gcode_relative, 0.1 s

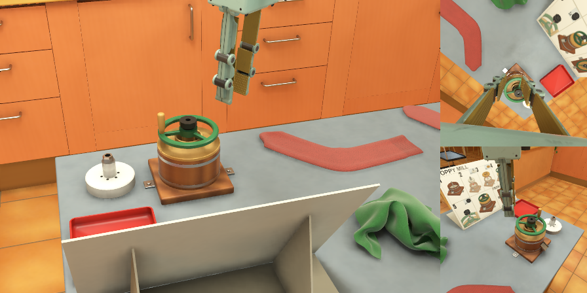R 808 338 235, 1 9 -100, -62 78 6, 45. Camera -110 643 706, 81 -25 -53, -29 -96 1

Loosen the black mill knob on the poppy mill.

G91 G1 X9.4 Y18.4 Z-3.8 A-1.4 B0.4 C0.7 S45.2
